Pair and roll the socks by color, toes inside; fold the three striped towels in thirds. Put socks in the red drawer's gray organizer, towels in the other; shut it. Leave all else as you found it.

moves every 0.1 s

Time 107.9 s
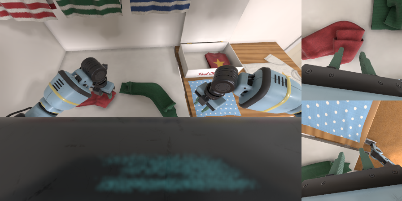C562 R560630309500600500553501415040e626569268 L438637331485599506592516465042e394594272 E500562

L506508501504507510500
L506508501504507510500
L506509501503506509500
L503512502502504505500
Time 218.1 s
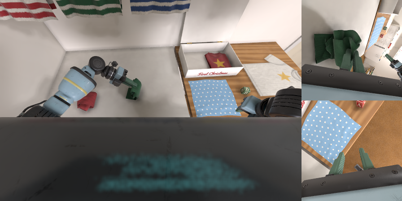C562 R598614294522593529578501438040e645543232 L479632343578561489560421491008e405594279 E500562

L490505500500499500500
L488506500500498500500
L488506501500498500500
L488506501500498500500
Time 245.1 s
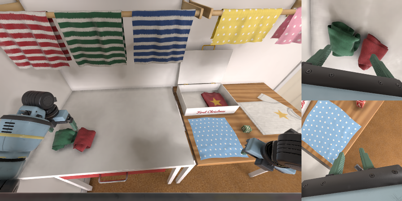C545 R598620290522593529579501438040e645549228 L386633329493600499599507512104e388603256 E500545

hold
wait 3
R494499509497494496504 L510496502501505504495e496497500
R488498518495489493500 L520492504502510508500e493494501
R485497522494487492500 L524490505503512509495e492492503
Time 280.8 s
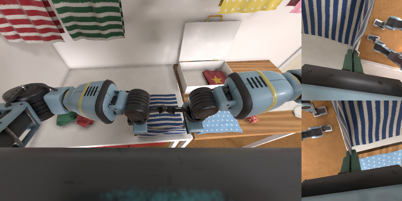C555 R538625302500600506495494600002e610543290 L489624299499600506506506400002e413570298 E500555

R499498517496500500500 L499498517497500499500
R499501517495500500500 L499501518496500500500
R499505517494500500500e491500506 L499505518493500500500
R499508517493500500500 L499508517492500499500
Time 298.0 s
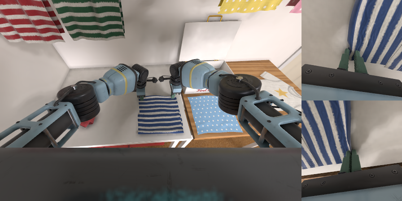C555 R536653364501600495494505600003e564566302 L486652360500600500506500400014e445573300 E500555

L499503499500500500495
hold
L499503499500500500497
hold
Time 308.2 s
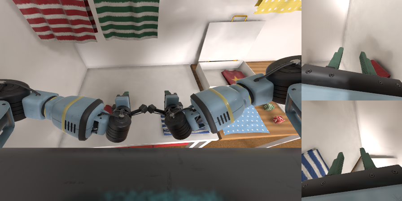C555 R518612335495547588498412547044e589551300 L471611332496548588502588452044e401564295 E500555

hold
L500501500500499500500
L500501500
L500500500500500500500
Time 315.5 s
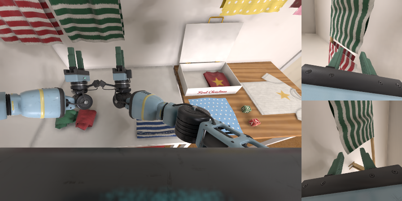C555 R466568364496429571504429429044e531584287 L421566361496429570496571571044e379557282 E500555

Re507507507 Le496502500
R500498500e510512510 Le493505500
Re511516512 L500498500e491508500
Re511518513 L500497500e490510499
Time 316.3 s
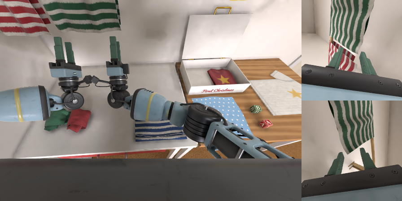C555 R466554356496429571504429430044e539583287 L421552353496429571496571570044e372551273 E500555

R500500500e504512506 L500500500e495510498
Re502509504 Le497507499
R500501500 L500501500
hold
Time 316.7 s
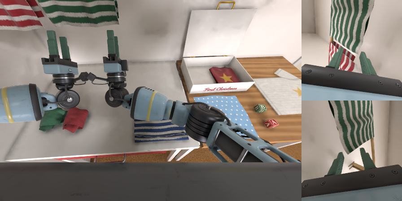C555 R466548353496429571504429429044e540581286 L421546351496429571496571571044e370548270 E500555

hold
hold
hold
hold
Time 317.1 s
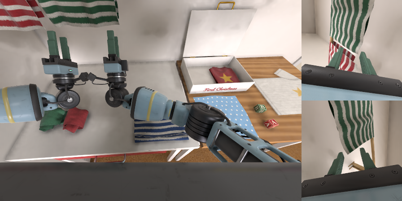C555 R466548353496429570504429429044e540581286 L421546351496429570496571571044e370548270 E500555

R501497505 L500499505
R501494511 L500498511
R502493514 L500497514
R502495514 L500497514
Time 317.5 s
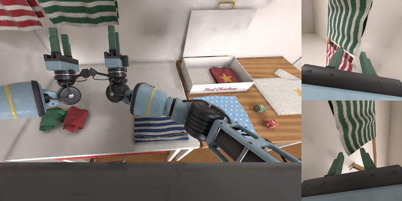C555 R467546358496429570504429429044e539579287 L421545355497429570496570571044e372548271 E500555

R501494513 L499496513500500499500
R501494512 L499497512
R501496508499500500500 L500499508
hold
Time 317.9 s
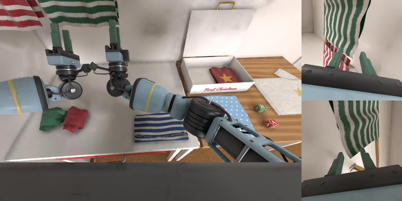C555 R467543362496430571504429430044e538577288 L421544360496429570497571571044e374548274 E500555

hold
hold
R500501502 L498499500
R499500505 L497499501
R499499505 L497499502
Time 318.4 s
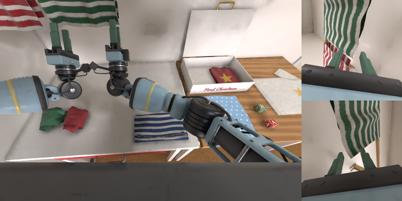C555 R467544363496430571504429430044e538576288 L420544360496429570497571571044e373548273 E500555

R499499505 L498499502
R499497503 L499496501
R499494501 L499494501
R500493500 L500493500
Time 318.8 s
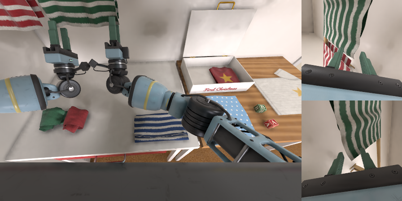C555 R467542364496430571504429430044e537575289 L419543360496429570497571571044e373547273 E500555

R500493500 L500493500
R500494501 L500493502
R500495501 L499495503
R500497501
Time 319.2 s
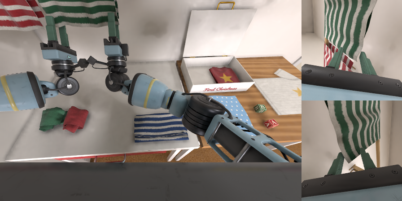C555 R467540365496430571504429430044e537574289 L419540361496429570497570571044e372546273 E500555

L500499500
hold
L500500500
R500500500500500500493 L500501500500500500493
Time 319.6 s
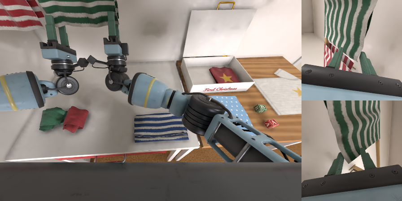C555 R467539365496430571504429430044e537574289 L419540361496429570497571571044e372546273 E500555

hold
R500500500500500500493 L500500500500500500493
hold
R500500500500500500493 L500500500500500500493
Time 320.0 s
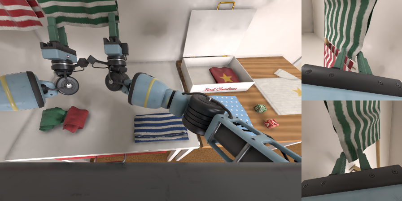C555 R467539365496430571504429430030e537574289 L419540361496429570497571571030e372546273 E500555

hold
R500500500500500500493 L500500500500500500493
hold
R500500500500500500493 L500500500500500500494
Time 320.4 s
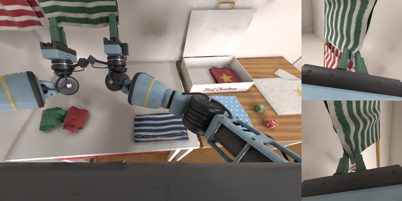C555 R467539365496430571504429430016e537574289 L419540361496429570497571571016e372546273 E500555

hold
R500500500500500500496 L500500500500500500497
hold
L500500500500500500497
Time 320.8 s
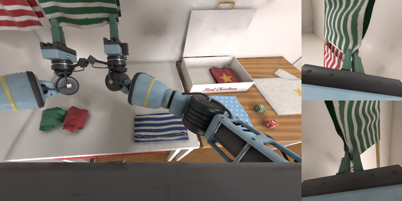C555 R467539365496430571504429430008e537574289 L419540361496429570497571571004e372546273 E500555

hold
R500501500500500500497
R500501500500500500504
R500500500500500500504
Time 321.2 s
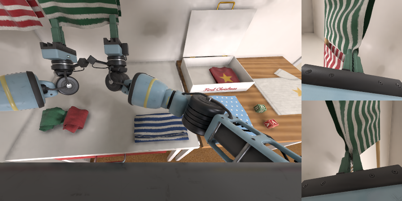C555 R467539365496430571504429430008e537574289 L419540361496429570497571571002e372546273 E500555

L500500500500500500504
hold
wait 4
Le498508497
L500501501e497516494
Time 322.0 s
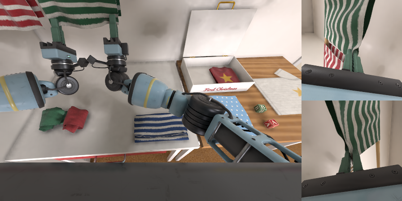C555 R467539365496430571504429430008e537574289 L419539361496429570497571571002e372547272 E500555

Le497518493
Le497518492
L500501499499500500500e498520492
Le499519492
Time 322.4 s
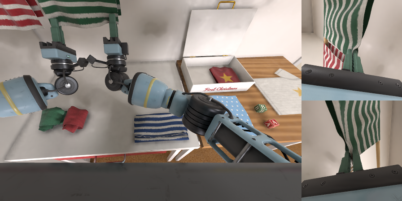C555 R467538365496430571504429430008e537574289 L419539361496430571497571570002e371555269 E500555

L500500500e500518493
Le501518494
Le502519493
Le503519493
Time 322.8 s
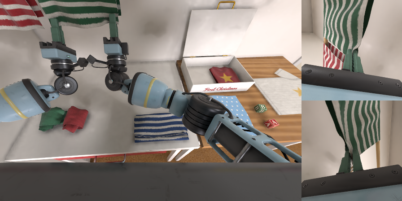C555 R467539365496430571504429430008e537574289 L419539361496429571497571570002e371563266 E500555

L500501500e503519493
Le504520494
L500501500e505520493
Le506520493
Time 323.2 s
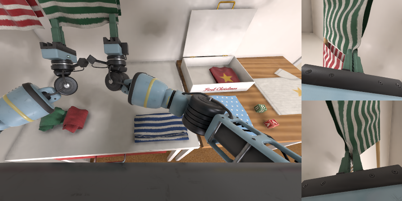C555 R467539365496430571504429430008e537574289 L419539361496429571497571571002e373572263 E500555

Le505516495
L499501500
hold
hold
hold
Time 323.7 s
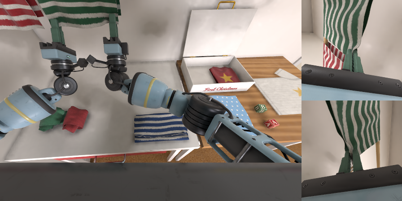C555 R467538365496430571504429430008e537574289 L419539361496429571497571571002e374575261 E500555

R503495492500500500490 L502493492499500500490
R507489483499500500500 L504486485
R509486479e519504503 L504482481499499500500
R508486480499500500500 L504483481499499500500
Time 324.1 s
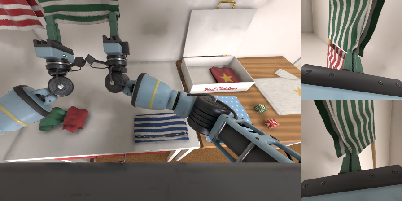C555 R468535360496431572504428431002e543576290 L420535357496430571497572570002e371574259 E500555

R507486481498500500500 L504484482498500500500
R508486481 L504484483
R509482484499500500500 L505480485499500500500
R509478489 L508477489
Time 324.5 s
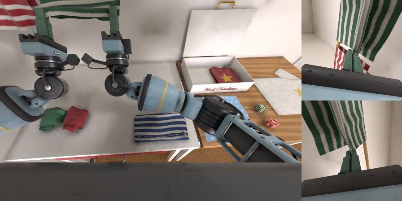C555 R472528351496433574504426433002e548578290 L422527348496432573496573568002e368571256 E500555

R509476491499500500500 L509475491499500500500
R509476491 L509475492
R509475490e507492505 L509475491499500500500
R509475491499500500500e507491506 L509475491
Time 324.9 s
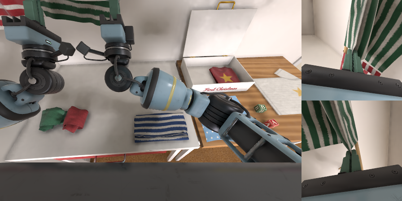C555 R475519348496433574504425433002e552575292 L426518345496433574496574567002e368568258 E500555

R509476492 L509475491499500499500
R509477491499500500500 L509476491e500490508
R509476491499500500500 L509476491499500500500
R509476491 L509476491498500500500
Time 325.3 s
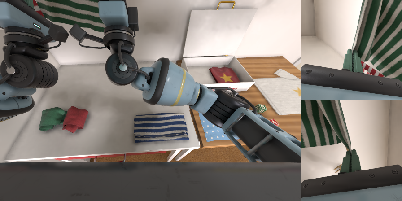C555 R480507343496435576504424435002e554572294 L430506340496434575497575566002e369564262 E500555

R509476491499500500500 L509476491
R509478491 L508477492499500500500
R506486495499500500500 L505485495
R502495498
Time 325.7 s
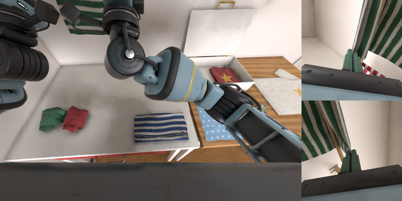C555 R483499340496436577504423436002e554569295 L433497337496436577497577564002e370561266 E500555

hold
hold
hold
hold
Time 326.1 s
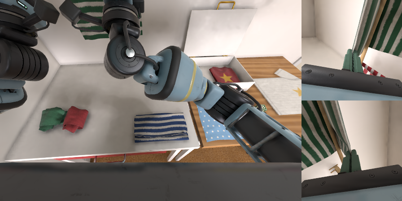C555 R483499340496436577504423436002e554569295 L433497337496436576497577564002e370561266 E500555

hold
hold
R500495499e495505495 L500495499e504506501
R500486498501500500500e486510486 L500486498e512514501
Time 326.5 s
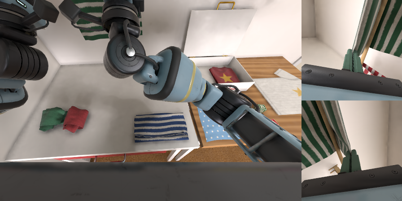C555 R483498340496436577504423436002e554571295 L433497337496436576496577564002e371563266 E500555

R500476497e480508479 L500477497501500500500e519514500
R500472498501500500500e478501477 L499472497e522509500
R501472499e478496477 L500472498e524506500
R501476500e482493477 L500477500500500499500e523503498
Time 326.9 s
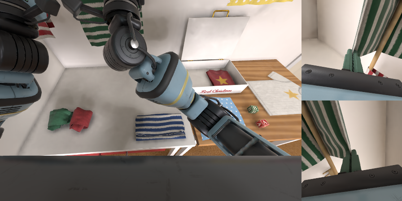C555 R483496343496435576504424435002e544581290 L433495340496435576496576565002e380577271 E500555

R501482501e485491477 L500483502e523502494
R500494503499501500500e489494475 L500493504499500500500e523505488
R500504504e490503479 L500503505498500500500e519511491
R500506503499500500500e493506490 L500505503e510510497
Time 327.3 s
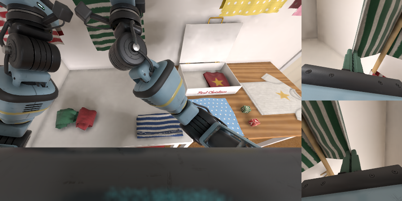C555 R483503351496436577503423436002e539589287 L433502348496436577497577564002e389588274 E500555

L500504502e503505501
Le500499502
hold
R500499500
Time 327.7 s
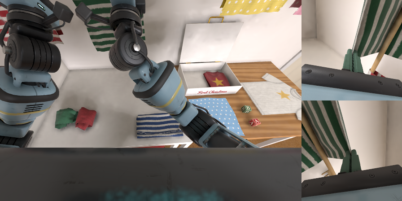C555 R483502351496436577503423436002e538589286 L433501348496436577497577564002e390589273 E500555

R506489499 L506489499
R514475499 L514475499
R520466498 L520466498
R522465498 L521465498
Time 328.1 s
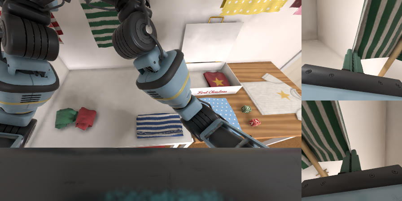C555 R489492350496436577503423436002e539586289 L439491347496436576497577564002e394584281 E500555

R521466498 L520465499
R520465498 L520465499
R520466498 L520465498
R521466498 L520465498
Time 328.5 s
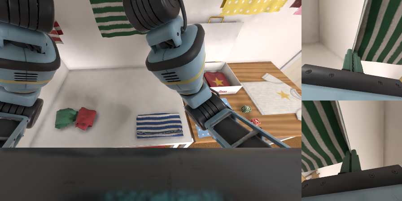C555 R498477350496436577503423436002e542577294 L448476347496436577497577564002e402572293 E500555

R521466498 L520466498
R520465498 L519466498
R518465500 L517465500
R515464502499500500500 L515464502499500500500e516464514
